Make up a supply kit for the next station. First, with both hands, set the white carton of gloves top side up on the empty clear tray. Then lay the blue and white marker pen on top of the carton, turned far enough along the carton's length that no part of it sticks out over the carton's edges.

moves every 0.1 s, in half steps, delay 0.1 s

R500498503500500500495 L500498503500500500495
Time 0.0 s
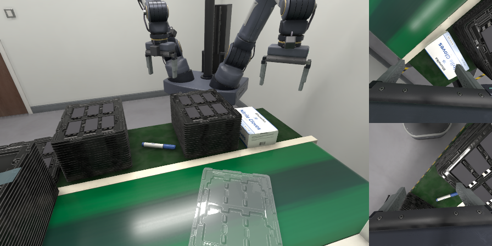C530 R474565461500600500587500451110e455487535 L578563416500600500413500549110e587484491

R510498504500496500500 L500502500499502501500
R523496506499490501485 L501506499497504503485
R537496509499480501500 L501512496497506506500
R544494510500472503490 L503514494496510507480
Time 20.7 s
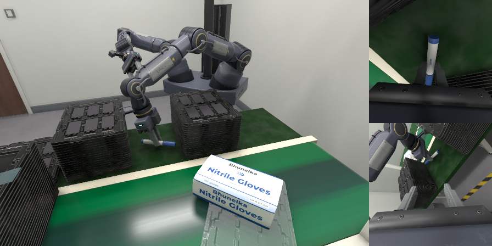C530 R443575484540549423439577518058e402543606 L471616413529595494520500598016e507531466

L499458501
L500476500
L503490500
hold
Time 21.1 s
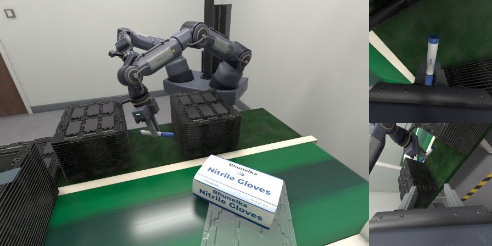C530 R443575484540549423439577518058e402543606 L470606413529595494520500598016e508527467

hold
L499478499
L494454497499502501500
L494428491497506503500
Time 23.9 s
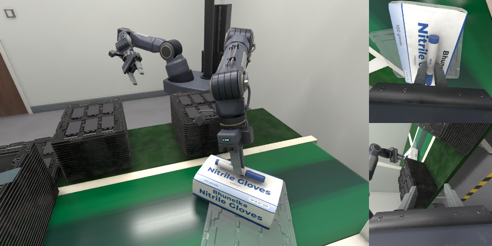C530 R443575484540549423439577518058e402543606 L534601355516596476550513586015e546531443

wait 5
L500498503
hold
L500498503
hold
hold
L501498501500500500514
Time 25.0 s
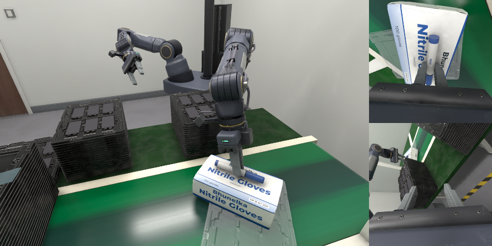C530 R443575484540549423439577518058e402544606 L533601355516596476550513586015e546532443

hold
hold
hold
hold
hold
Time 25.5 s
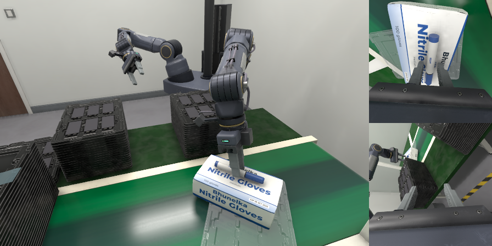C530 R443575484540549423439577518058e402544606 L533601355517596476550513586029e546532443

L501496504
L500480506
L501460510499500501504
L501436521
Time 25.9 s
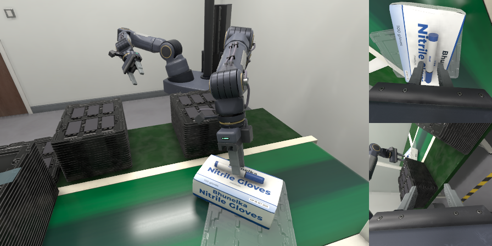C530 R443575484540549423439577518058e402544606 L533598356516596476550513586029e546530444

L503416531500500500522
L504406541
L507406547500500500520
L508414548
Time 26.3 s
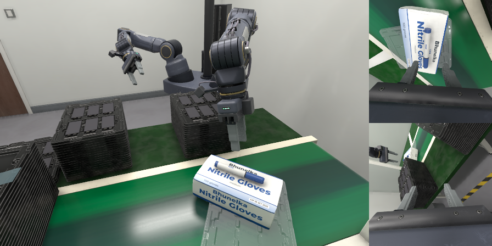C530 R443575484540549423439577518058e402544606 L534580363516596476550513586058e548517450

L510428544500500500505
L508448534
L506464523
L503482511
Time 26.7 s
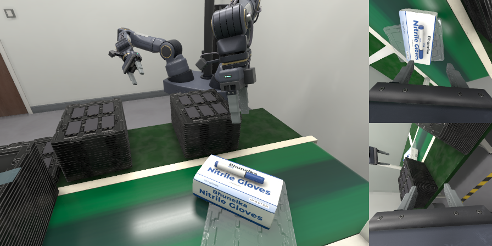C530 R443575484540549423439577518058e402544606 L535566371516596475550514586070e552504459

hold
hold
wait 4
L503500500
hold
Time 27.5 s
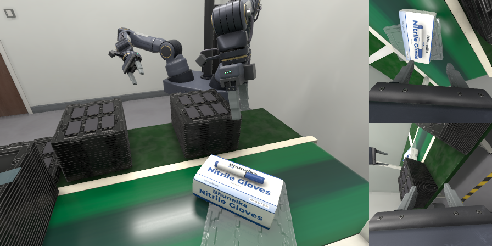C530 R443575484540549423439577518058e402544606 L535565372516596476550513586070e553503460

hold
hold
hold
hold
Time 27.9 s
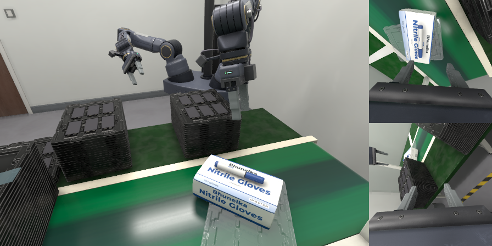C530 R443575484540549423439577518058e402544606 L535565372516596476550513586070e553503460

hold
hold
hold
hold
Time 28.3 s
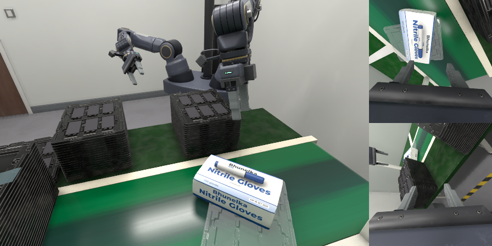C530 R443575484540549423439577518058e402544606 L535565372516596476550513586070e553503460

done
